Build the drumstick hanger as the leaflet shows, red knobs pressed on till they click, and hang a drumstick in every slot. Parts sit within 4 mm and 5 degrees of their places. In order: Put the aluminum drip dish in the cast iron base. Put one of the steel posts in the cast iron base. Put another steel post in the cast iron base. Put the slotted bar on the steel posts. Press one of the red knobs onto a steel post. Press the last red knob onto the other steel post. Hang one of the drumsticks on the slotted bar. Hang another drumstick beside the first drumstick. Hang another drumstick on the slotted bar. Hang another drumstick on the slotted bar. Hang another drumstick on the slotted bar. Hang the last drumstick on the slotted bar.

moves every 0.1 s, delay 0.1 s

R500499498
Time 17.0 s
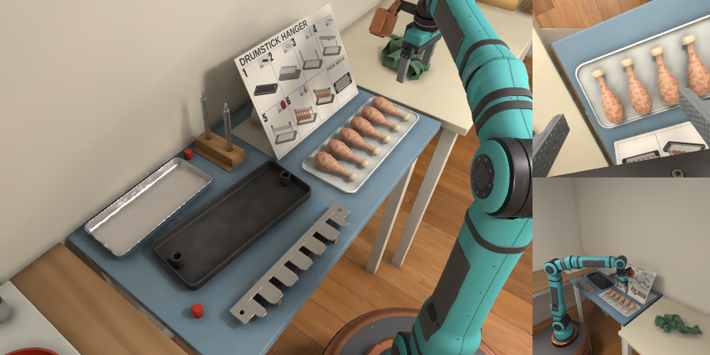C547 R597656497500600500428500430110

R493500495
R483502489501499501500
R467505482503495502500
R453508474506490505500
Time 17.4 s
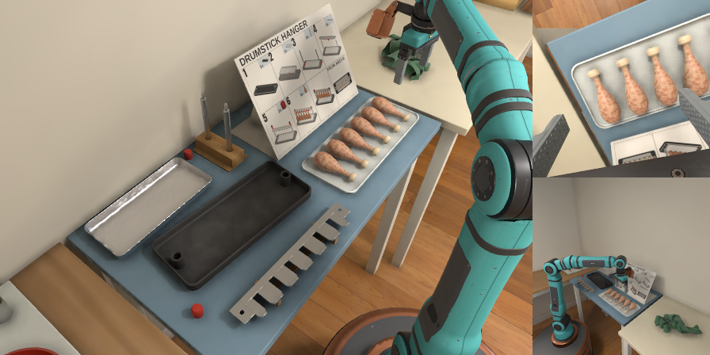C547 R592657494499600501429500429110

R444509471509486508500
R441510470511484510460
R443509471511483512460
R445509472511483513460
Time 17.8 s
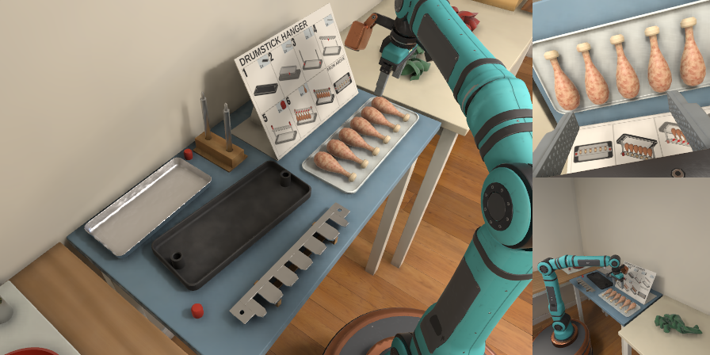C547 R573661485489599510442502418070

R447508473511483515460
R448507474510483515469
R449506474509483516500
R450506475508482516500
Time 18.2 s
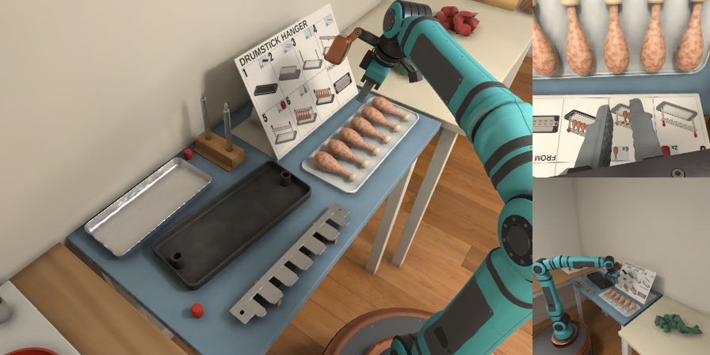C547 R554664475468593518461504408018

R451506474508482516500
R452506474507482516500
R451506473506482516500
R451506473505482516500
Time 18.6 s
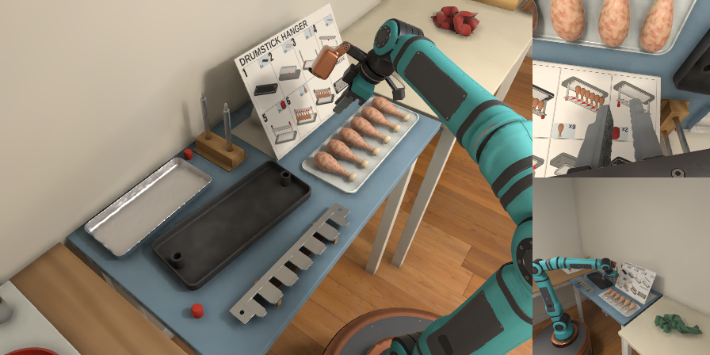C547 R540666468451586517477506403018

R450506471504481516500
R449506470504480515500
R448506469503479514500
R446507468502479513500
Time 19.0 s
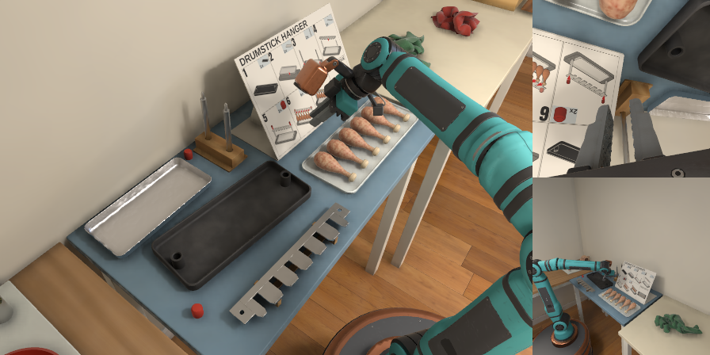C547 R523669458435576508498509400018

R445508466501478512500
R443508465501477510500
R442509463501477508500
R440510462501477506500
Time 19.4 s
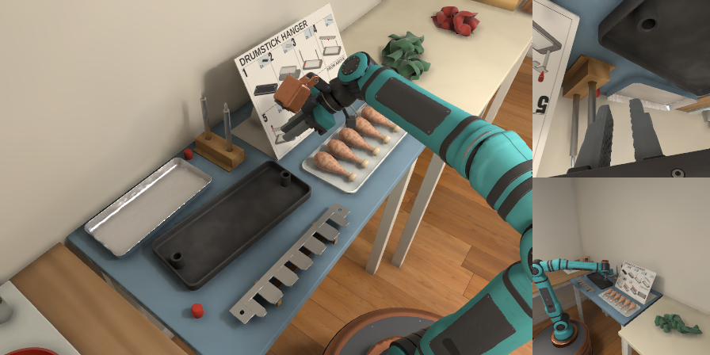C547 R504672447427568491522511403018

R440511462501477504500
R440511462502477502500
R441511462502477500500
R441512462503478499500
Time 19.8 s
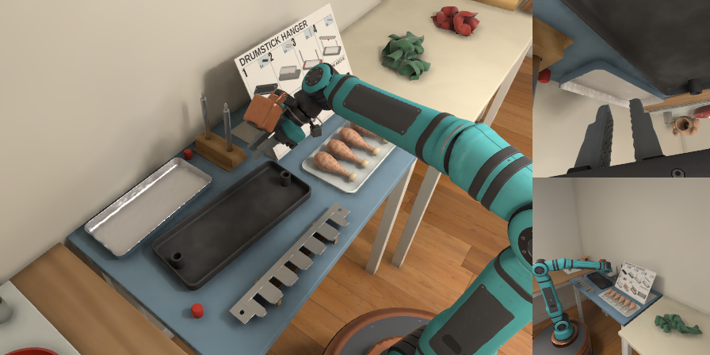C547 R485676434430567474546514412018

R441513462503479499500
R441514463503480500500
R442516464503481500500
R442517465502481500500
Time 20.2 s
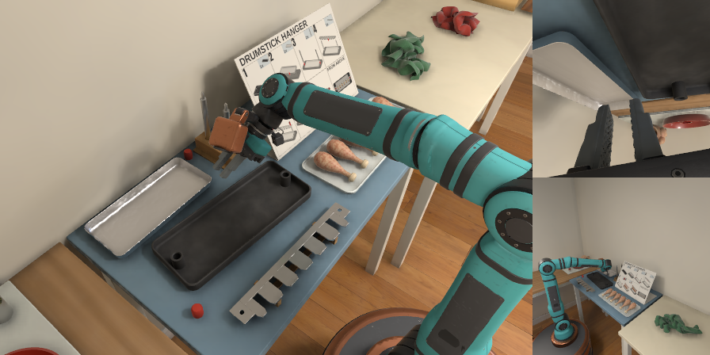C547 R463682421440569460567517427018

R443520465502483501500
R444524467501485501500
R453526472500490502500
R464527480500494501500
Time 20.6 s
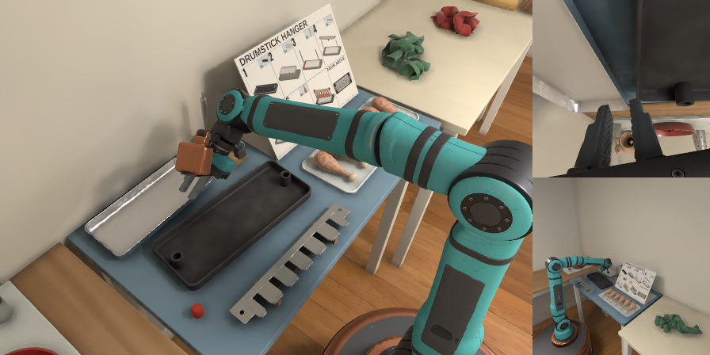C547 R447689411446570453577518438018

R478520488
R489512495
R497504498
hold
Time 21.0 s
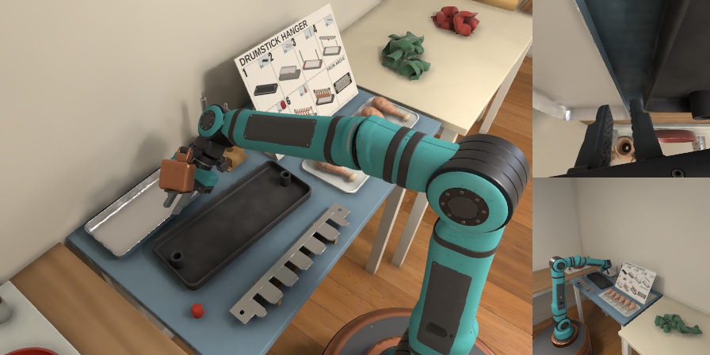C547 R441694408447569452578518440018

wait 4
R501498500
R501497500
hold
hold
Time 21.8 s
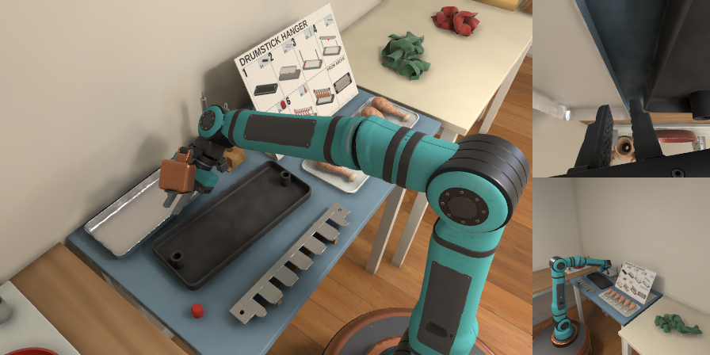C547 R441694408447569452578518440018

hold
R501500499
R498505498
R494510497
R493515498500501500500
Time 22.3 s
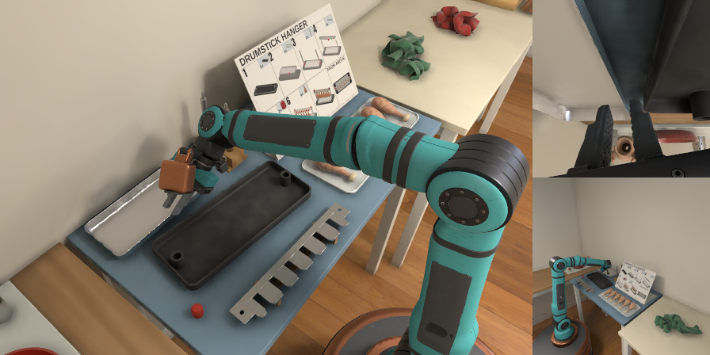C547 R441696408447569452578518440018

R494517499
R496518499
R497517500
R498511500
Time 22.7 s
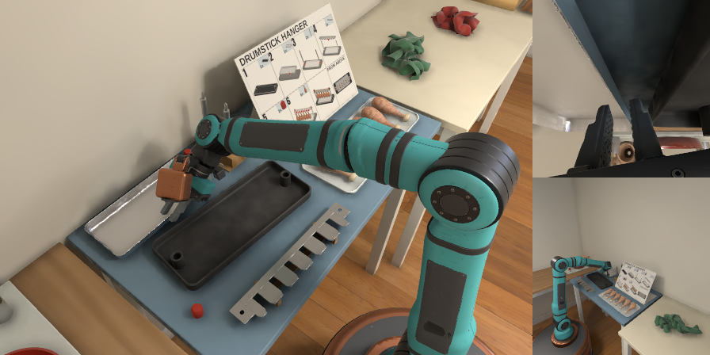C547 R438702408446569452577518439018

R500505500
hold
hold
R501498500500500500489
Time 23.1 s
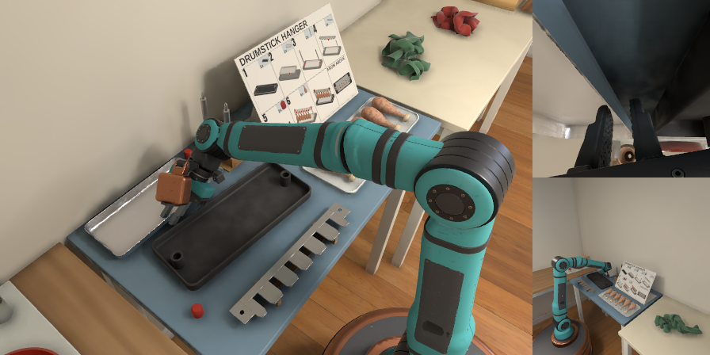C547 R438703408446569452577518439018

hold
hold
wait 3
R501499500503500503500
R501499500505500505500
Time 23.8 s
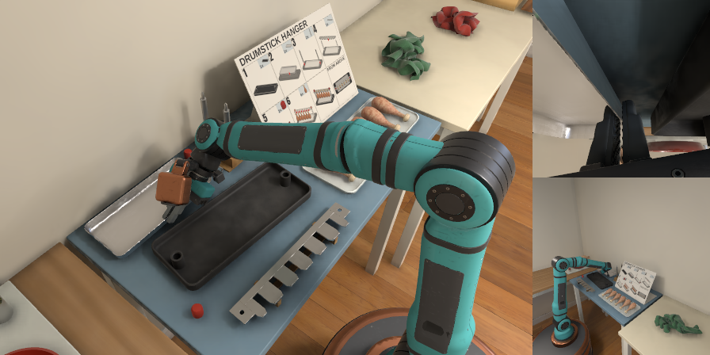C547 R438703408446569452577519440005

R501498499505500506500
R501498499504500505500
R500498500503500504500
R500498500502500504500
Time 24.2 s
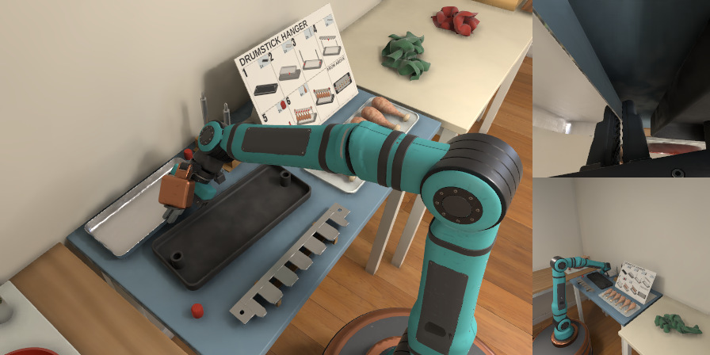C547 R438703408442568456576526441005

R501498500502500503500
R501498500502500503500
R501497500502500503500
R501497500503500503500
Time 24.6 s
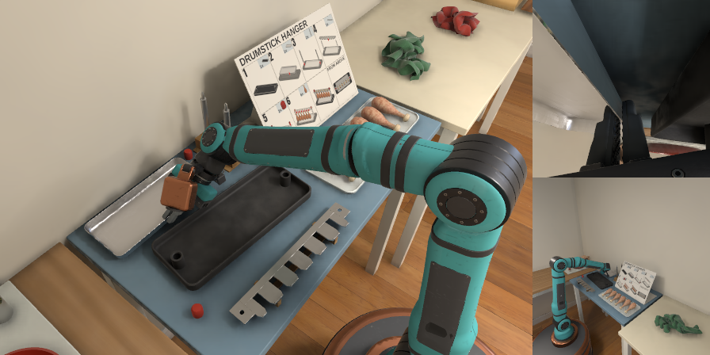C547 R438703408440567457575530441005

R501497500503500504500
R501496499503500504500
R501495499503500504500
R501492500
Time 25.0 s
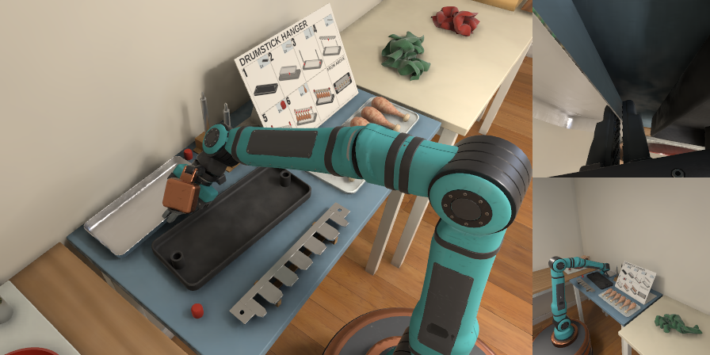C547 R438702408437566459574535442005

R501490500502500502500
R501487500
R501485500
R501483499
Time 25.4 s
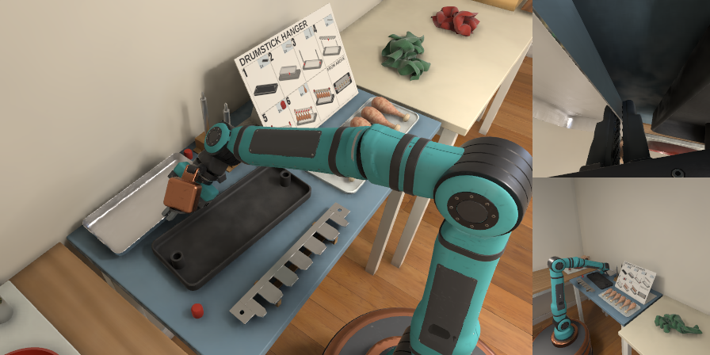C547 R438699408436566461573538443005

R501485499
R501487499
hold
R500495500
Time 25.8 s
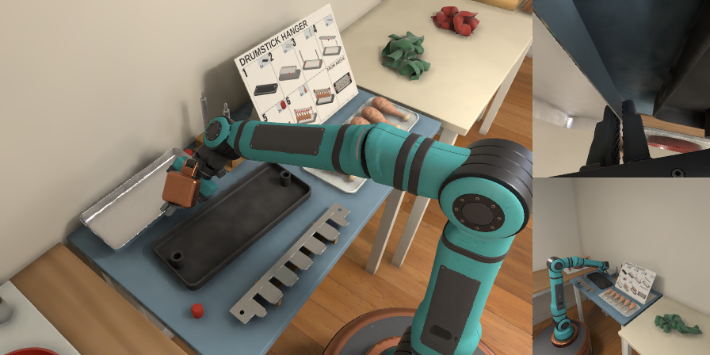C547 R438695408436566461573538443005

hold
hold
hold
R502490500
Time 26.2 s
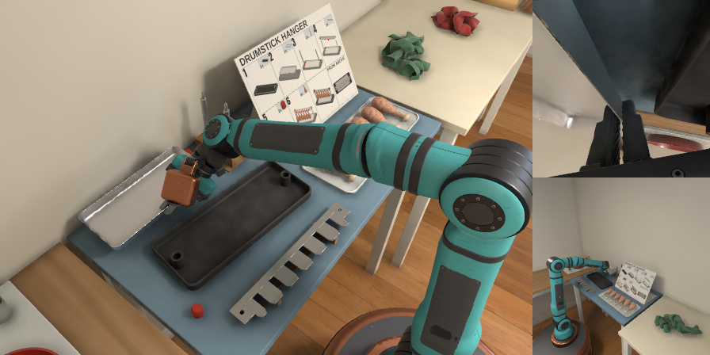C547 R438694408436566461573538443005

R505482499
R514473497499501500500
R524470494499502499500
R535471492498503498500
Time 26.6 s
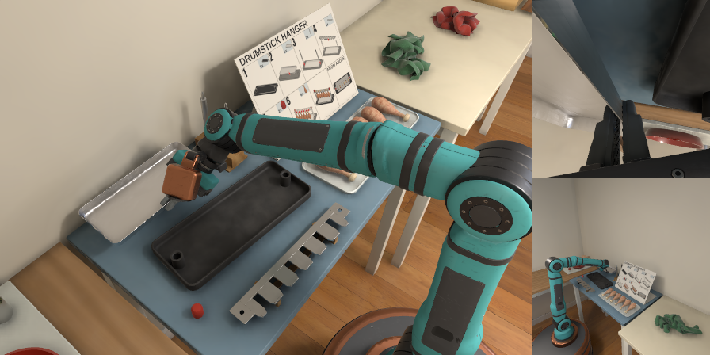C547 R441688407435565461573537442005

R543474490498503497500
R548479488497503496500
R550482488497503496500
R552487488497503496500
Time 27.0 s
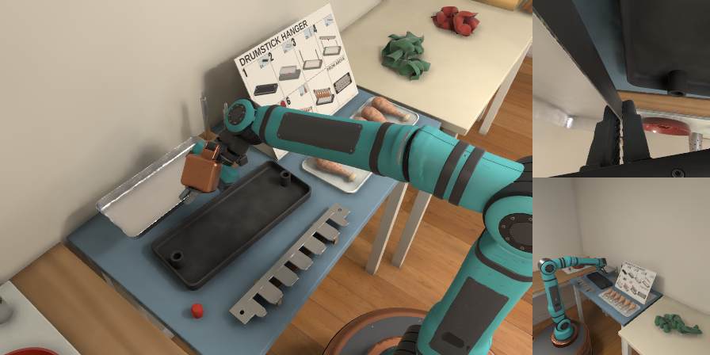C547 R456680404436567461572533439005

R552490487497503497500
R553495487497503497500
R552500487497503497500
R552506488497503496500
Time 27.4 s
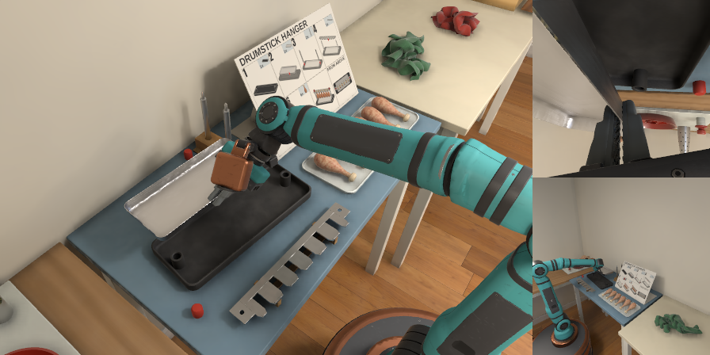C547 R473678400437567461570528435005

R549512488498503496500
R541519490498502497500
R531525492499502498500
R519527495
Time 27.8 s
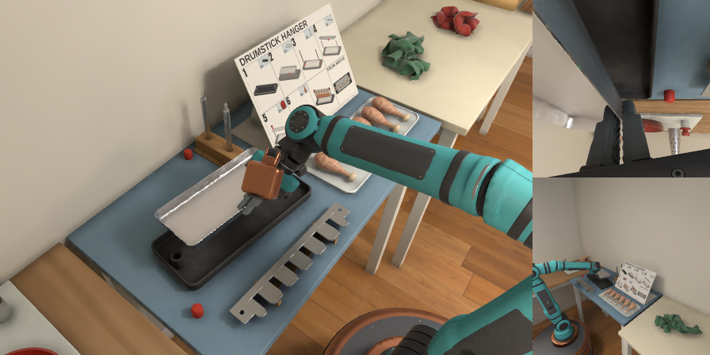C547 R488685397438568461569524432005

R510526497
R504523499500500499500
R501520499
R500513500
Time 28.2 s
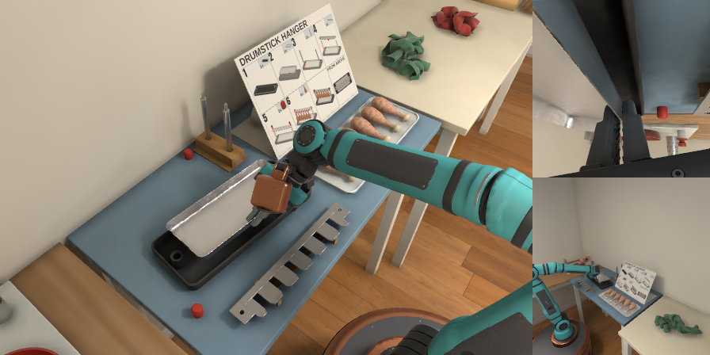C547 R490692396438569461569523432005

hold
hold
hold
R502502499498500499500
R502505498497500497500
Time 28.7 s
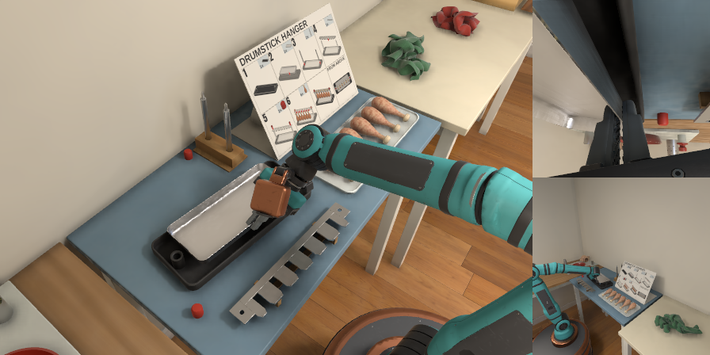C547 R490694396439569461569523432005

R502508498
R501507499
hold
R501502500499500500514
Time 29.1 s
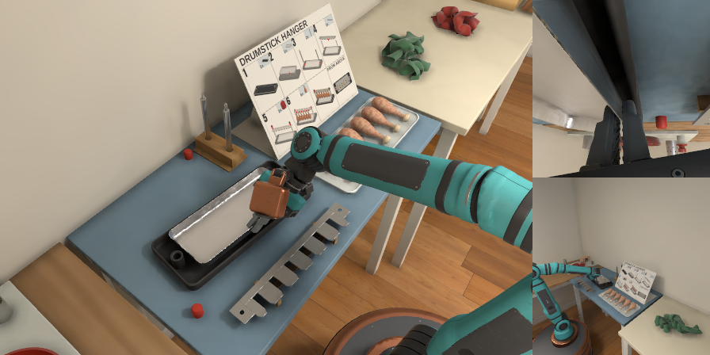C547 R490696396441569460570520431005

hold
hold
R500499499
hold
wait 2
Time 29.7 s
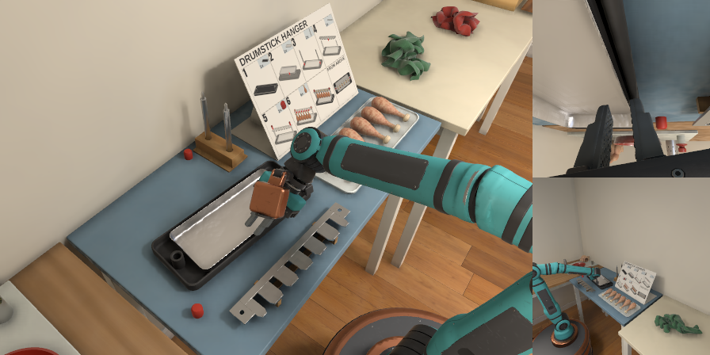C547 R490697396441569459570519431019

R501487500
R501475501500501500500
R500464506500507500500
R499463511499513499527
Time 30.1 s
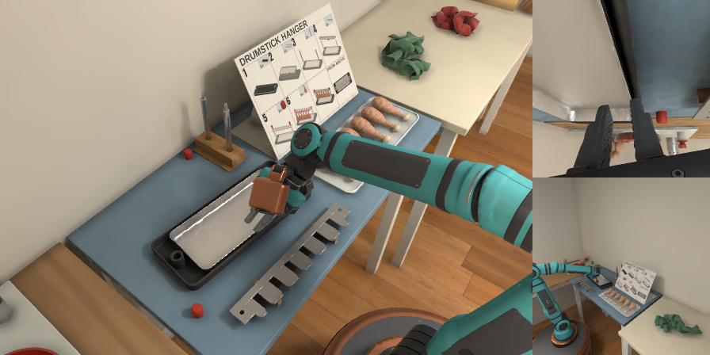C547 R490691397440569460569519430019

R498466519499519499500
R498471523498522498500
R497476527498524499500
R498480528498525499500
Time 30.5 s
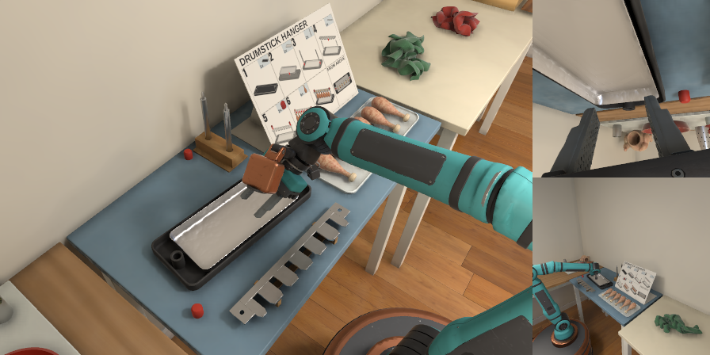C547 R489681404434570473551516415046

R498483529498525499500
R499484529498525499500
R499485530498524499500
R499486529498524500500
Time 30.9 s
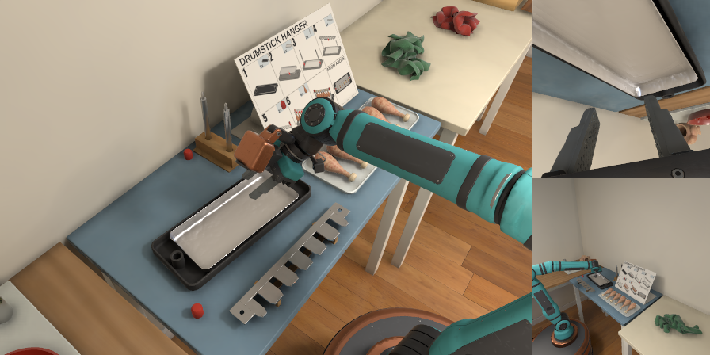C547 R488676414430570491525512404046

R499486529498525500500
R499487529498525500500
R499487530498525500500
R499488530498524501500
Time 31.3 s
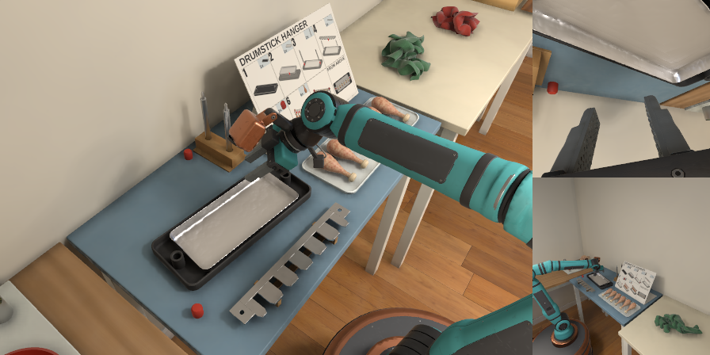C547 R488671423430571508497509400046

R499488530498524501500
R499488529498524501500
R498488530498525501500
R498489531498525502500
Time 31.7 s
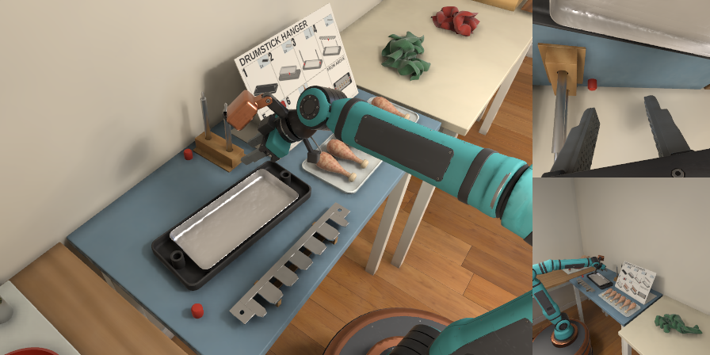C547 R487668434434571525470506405046

R497489532498525502500
R497489533499524502500
R494492534499524502500
R492494535499523502500
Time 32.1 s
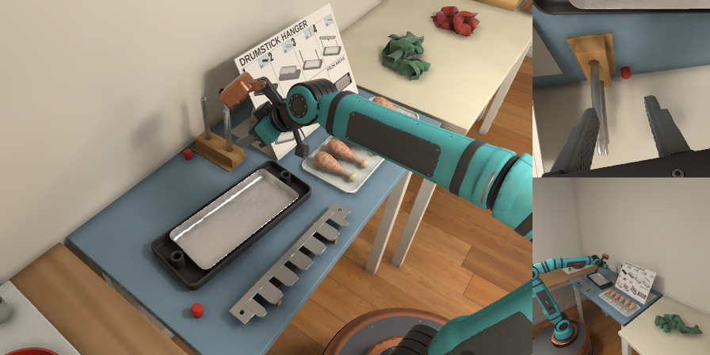C547 R486665445442570541445502417046

R489498532499519502500
R488502527500513501500
R491503517
R495502508
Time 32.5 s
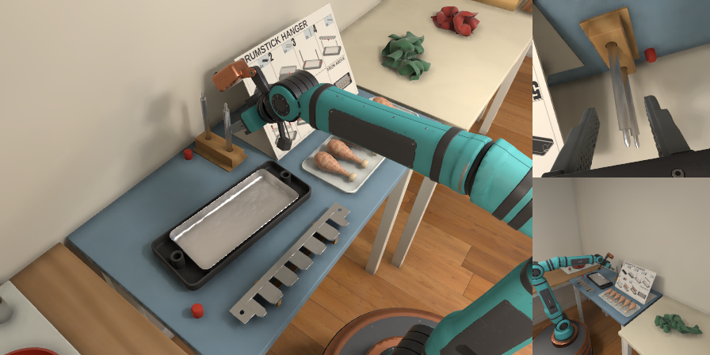C547 R481665455449570550431501428046

hold
hold
hold
R494503507
R486508515
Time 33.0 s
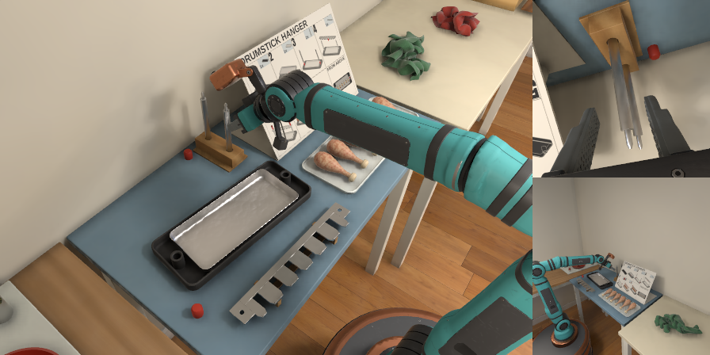C547 R481665455449570550431501428046

R479513522
R477514524499501500500
R480512521
R484510517
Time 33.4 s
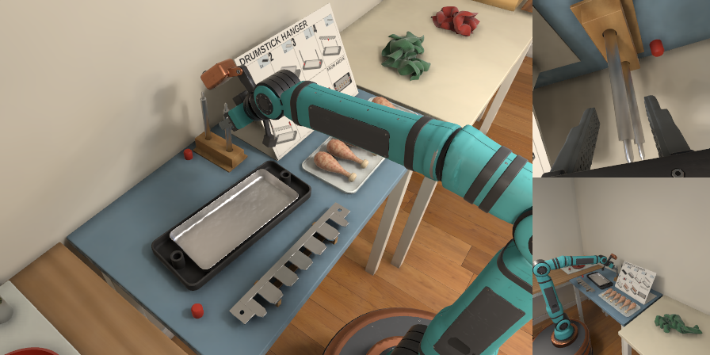C547 R473670463449570550430500428046

R489506511
R495502505
hold
hold
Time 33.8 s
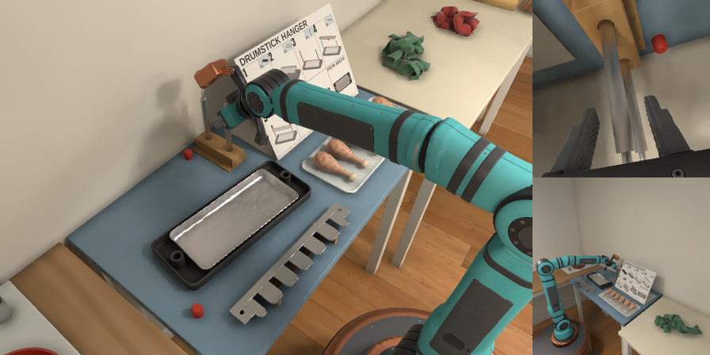C547 R471672466449570550430500429046

R501499499501500501460
R501499499500500501460
R501499499500500500460
R501499500500500500475
R500499500
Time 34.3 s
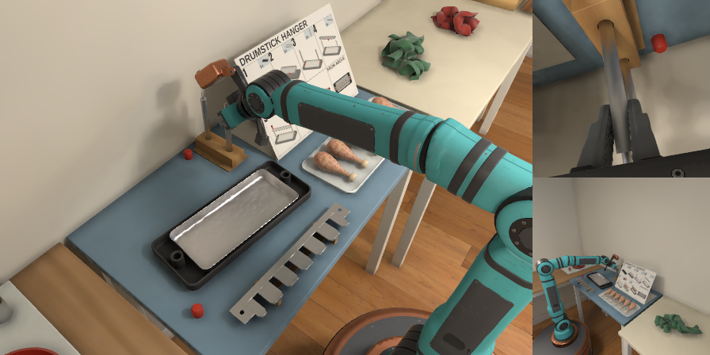C547 R471672466449570550430500429015

hold
R500493499
R501484499
R501472499
R501462499
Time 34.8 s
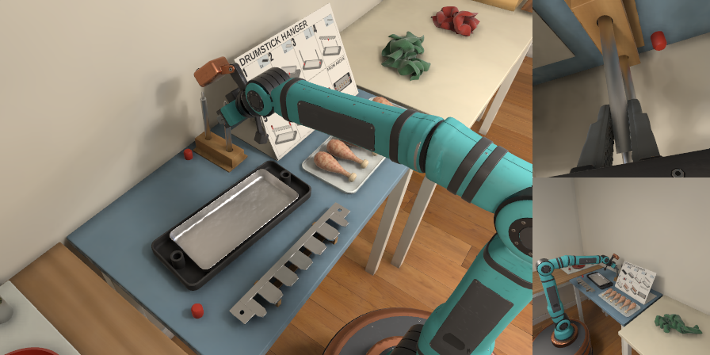C547 R471668466449570550430500429015

R501464499
R501476499
hold
hold
